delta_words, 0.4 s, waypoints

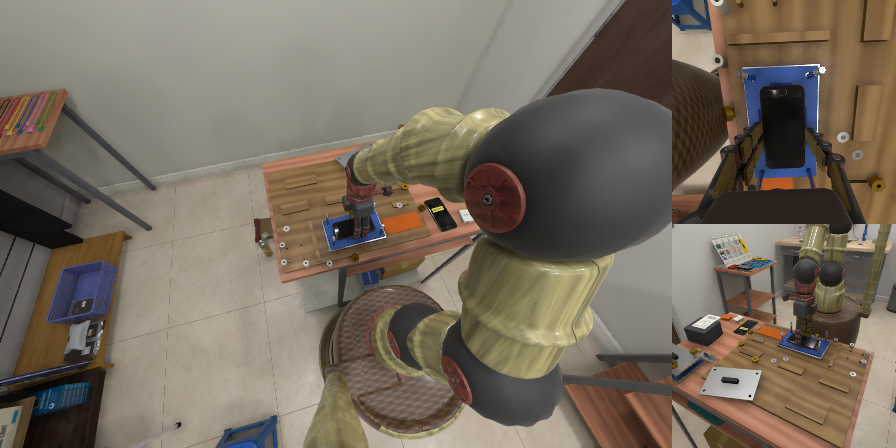R 69 708 379, 1 100 0, -27 0 96, 67. Camera 761, 0 88 47, 100 0 0

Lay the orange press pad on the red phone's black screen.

R up 2 tipaway 0 open 14
